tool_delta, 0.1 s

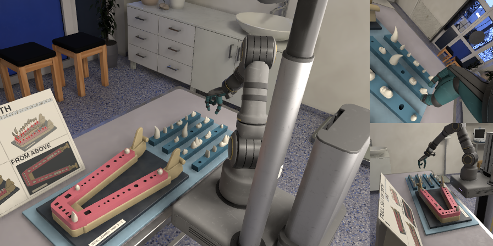R 158 680 1167, 0 100 -1, -78 0 63, 13, tips 13 21 105, 13 58 105, 5 36 62. Base. Camera 1608, 4 54 84, 100 -7 0

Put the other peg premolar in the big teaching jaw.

R467475531500499501500t500500500i500500500m500500500
